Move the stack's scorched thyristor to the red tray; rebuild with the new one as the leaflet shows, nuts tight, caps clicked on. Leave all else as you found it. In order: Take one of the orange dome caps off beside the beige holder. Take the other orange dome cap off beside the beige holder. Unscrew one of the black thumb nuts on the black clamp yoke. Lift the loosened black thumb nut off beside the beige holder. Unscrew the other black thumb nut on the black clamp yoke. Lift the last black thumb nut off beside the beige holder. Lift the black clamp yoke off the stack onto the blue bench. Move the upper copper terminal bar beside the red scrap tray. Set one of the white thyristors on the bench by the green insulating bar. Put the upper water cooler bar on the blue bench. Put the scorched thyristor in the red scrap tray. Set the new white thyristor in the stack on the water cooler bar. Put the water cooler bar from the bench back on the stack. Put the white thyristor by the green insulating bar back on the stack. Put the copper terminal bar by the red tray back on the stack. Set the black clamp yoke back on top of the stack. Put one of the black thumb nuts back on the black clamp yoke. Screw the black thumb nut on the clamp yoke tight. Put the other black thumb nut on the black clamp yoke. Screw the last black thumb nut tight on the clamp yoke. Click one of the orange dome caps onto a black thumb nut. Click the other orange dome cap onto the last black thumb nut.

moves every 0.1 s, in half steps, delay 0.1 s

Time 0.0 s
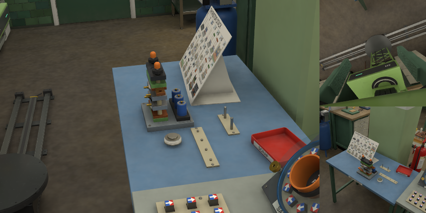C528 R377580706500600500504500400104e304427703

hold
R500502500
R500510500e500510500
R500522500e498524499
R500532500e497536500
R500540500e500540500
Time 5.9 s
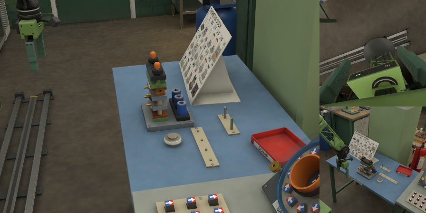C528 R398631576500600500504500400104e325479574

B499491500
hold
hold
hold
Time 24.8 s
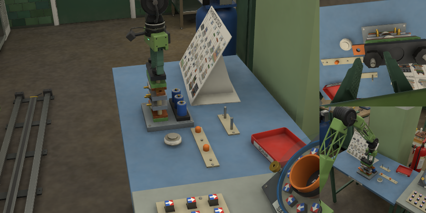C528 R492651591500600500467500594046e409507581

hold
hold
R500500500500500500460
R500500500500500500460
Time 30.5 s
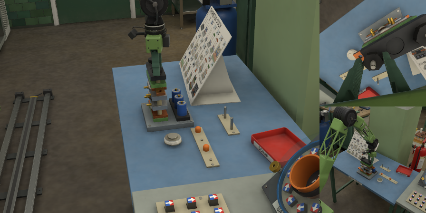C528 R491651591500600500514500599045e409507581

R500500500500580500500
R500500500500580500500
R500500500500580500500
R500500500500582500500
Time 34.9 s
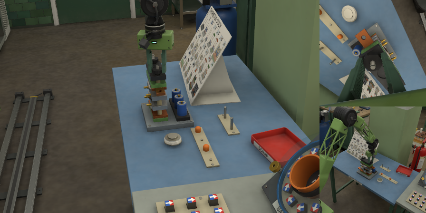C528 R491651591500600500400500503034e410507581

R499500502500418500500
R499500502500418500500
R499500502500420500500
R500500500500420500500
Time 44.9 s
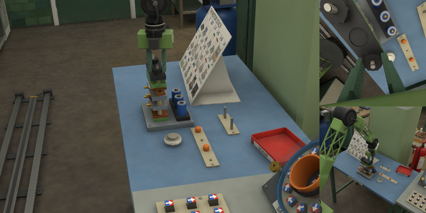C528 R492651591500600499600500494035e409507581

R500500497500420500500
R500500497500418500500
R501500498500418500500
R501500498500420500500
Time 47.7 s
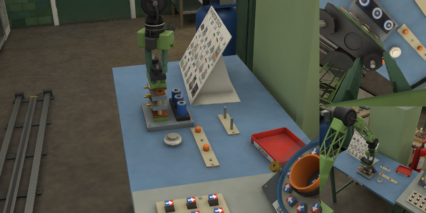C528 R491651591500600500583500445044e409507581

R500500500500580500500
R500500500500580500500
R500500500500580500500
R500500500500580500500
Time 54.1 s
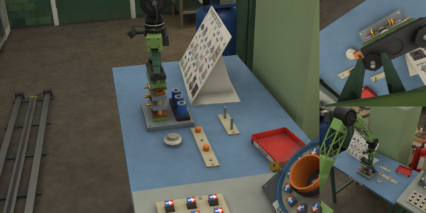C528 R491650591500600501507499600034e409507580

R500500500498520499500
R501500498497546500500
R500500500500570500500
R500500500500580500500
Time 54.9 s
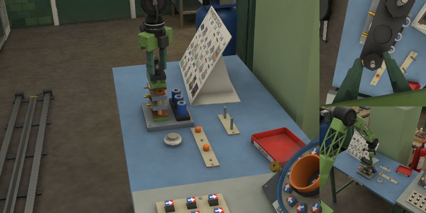C528 R492650591500600500575500566044e409507581

R500500500500582500500
R500500500500582500500
R500500500500580500500
R500500500500580500500
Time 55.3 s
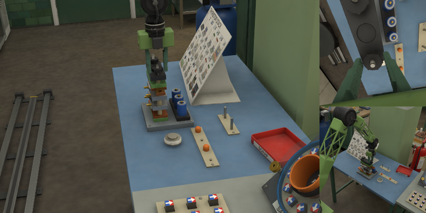C528 R491650591500600500599500510044e409507581

R500502500500580500500
R500500500500580500500
R500500500500582500500
R500500500500582500500
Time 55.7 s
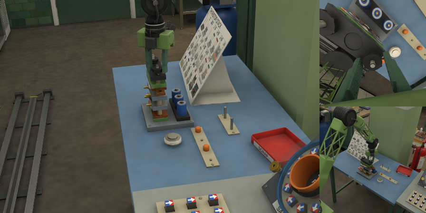C528 R492650591500600500583500445044e409507581

R500500500500580500500
R500500500500580500500
R498500499500582500500
R500500500500582500500
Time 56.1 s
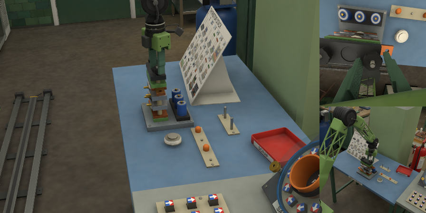C528 R491650591500600500536500407044e409507581

R500500500500580500500
R499500502500580500500
R500500500500580500500
R500500500500580500500
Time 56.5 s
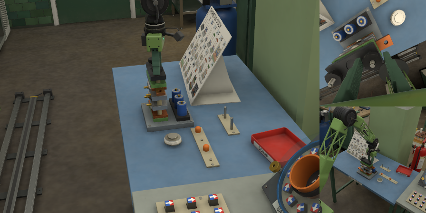C528 R491650591500600500484500401044e409507581

R500500500500582500500
R500500500500582500500
R500500500500580500500
R500500500500580500500
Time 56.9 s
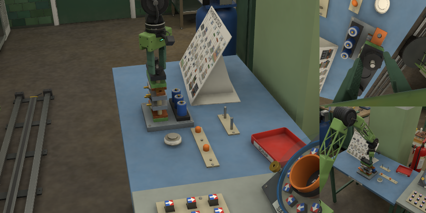C528 R491650591500600500430500429044e409507581

R500500500500580500500
R500500500500580500500
R500500500500582500500
R500500500500582500500
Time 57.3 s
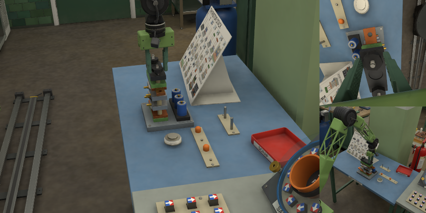C528 R491650591499600500402500482044e409507581

R500500500500580500500
R500500500500580500500
R500500500498570499500
R500500500498540499500
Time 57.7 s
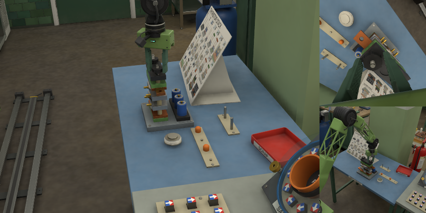C528 R491650591500600501412500548044e409507581

hold
hold
R500500500500492500460
R500500500500480500460
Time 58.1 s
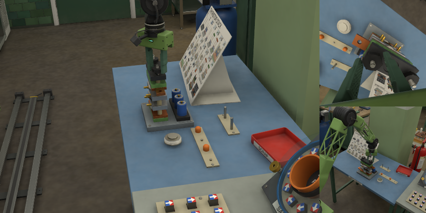C528 R491650591500600500418500557044e409507581

R500500500500456500460
R500500500502432501465
R500500500500420500500
R500500500500418500500
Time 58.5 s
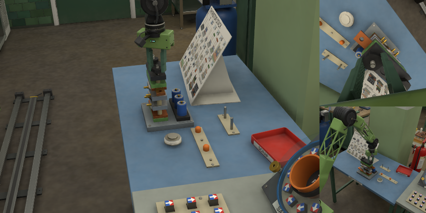C528 R491650591500600500404500529034e409507581

R500500500502420501500
R500500500500420500500
R500500500500418500500
R499500502500418500500
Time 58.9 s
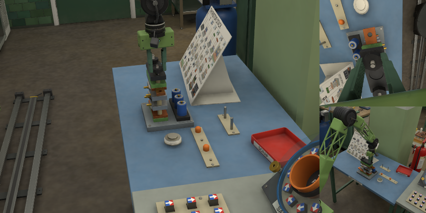C528 R492650591500600500408500461034e409507581

R500500500500420500500
R500500500500420500500
R498500499500418500500
R498500499500418500500
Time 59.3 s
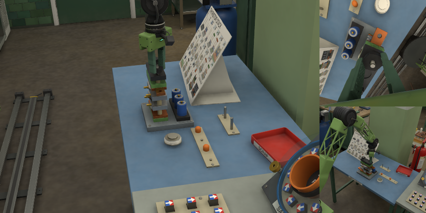C528 R492650591500600500440500420034e409507581

R498500499499420502500
R498500499499420502500
R498500499500420500500
R498500499500418500500
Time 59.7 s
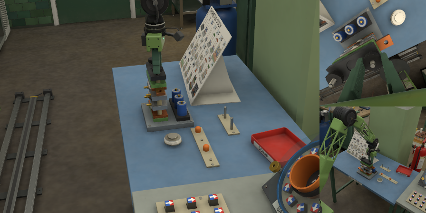C528 R492650591500600500497500400034e409507581

R498500499499418502500
R498500499499420502500
R498500499500420500500
R498500499500418500500
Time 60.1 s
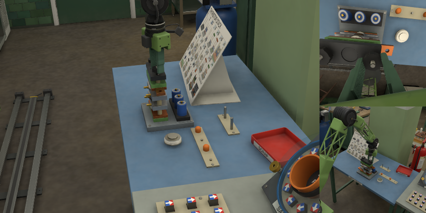C528 R492650591500600500555500417034e409507581

R498500499500418500500
R498500499500420500500
R498500499500420500500
R498500499500418500500
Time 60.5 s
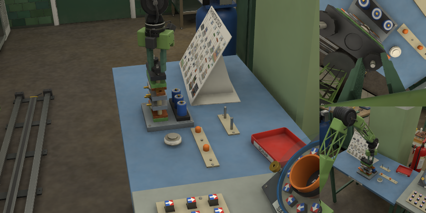C528 R492650591500600500593500464034e409507581

R498500499500418500500
R498500499500418500500
R501500498500420500500
R501500498500420500500
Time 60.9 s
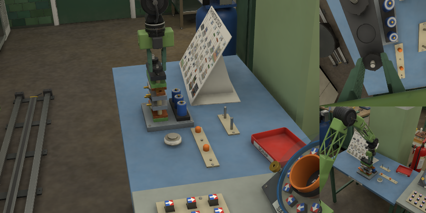C528 R491650591500600500597500524034e409507581

R500500500500418500500
R500500500498418499500
R500500500500420500500
R500500500500420500500
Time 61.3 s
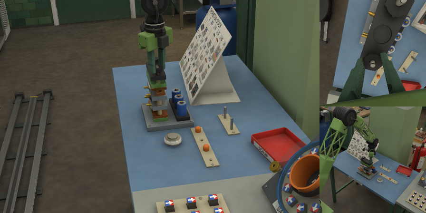C528 R491650591500600500565500576034e409507581

R500500500500420500500
R500498500500430500500
R500494500500460500500
R500492500
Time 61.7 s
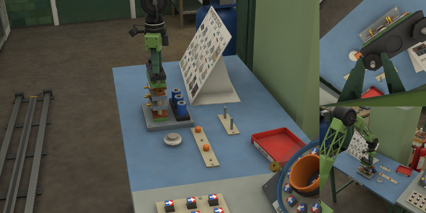C528 R491650591500600500513500599034e409506581

R500496500500498500500
hold
hold
hold
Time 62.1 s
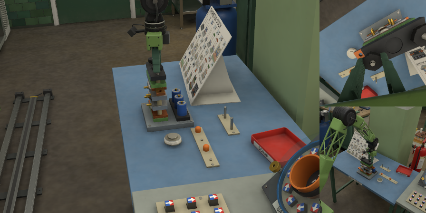C528 R491649591500600500507500600034e408506581

R500476500
R500454500
R498440499501502498500
R503446495500504500500
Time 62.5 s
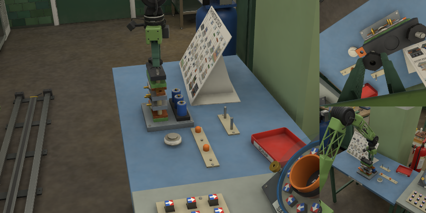C528 R491643591501600500508500600034e405504580

R513468482500512500500
R521494466500522500500
R532518451500530500500
R535528447500534500500
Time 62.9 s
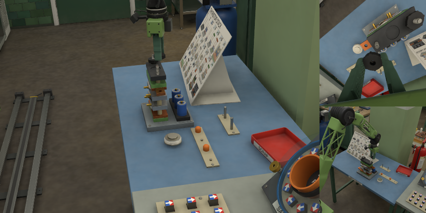C528 R495638586501600500520500598034e403503578

R536534445500536500500
R536536445500536500500
R534538445500536500500
R532542447500536500500
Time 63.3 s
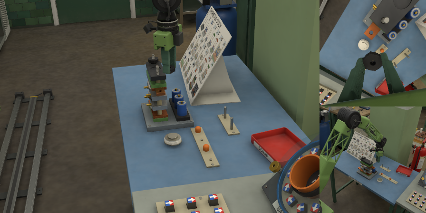C528 R503645574500600500545500589034e412508572

R532540447498536499500
R534540448498536499500
R534542448500536500500
R534544448500536500500
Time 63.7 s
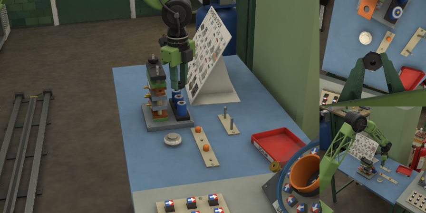C528 R510654562500600500568500573034e421515566

R531542449498536499500
R530544450498536499500
R532544451500536500500
R533546450500536500500
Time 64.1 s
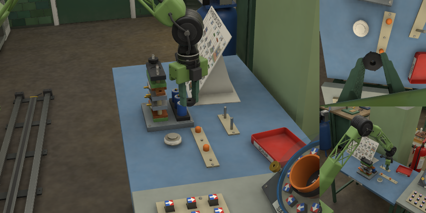C528 R517664551500600500585500552034e430522560

R530546450500536500500
R530546450500536500500
R532548451498536499500
R531548453498536499500
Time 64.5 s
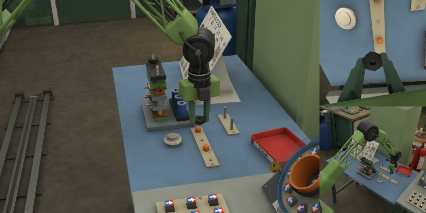C528 R524674540499600500596501527034e438531553

R528550456501534498500
R525548461501532498500
R518540471498526499500
R510530483498518499500
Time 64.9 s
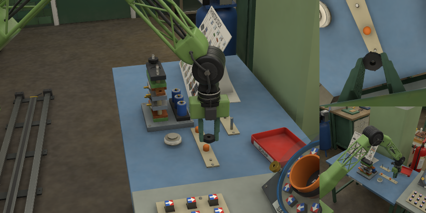C528 R530685531500600500600500500034e447542545

R505514493500510500500
R501506498
hold
hold
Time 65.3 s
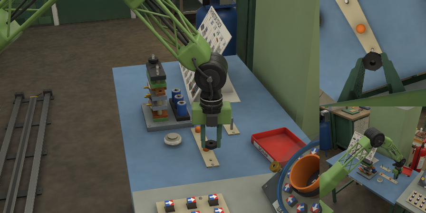C528 R531687530500600500600500496034e448544545

R500516503
R500536503500498500500
R500546503
R499540502
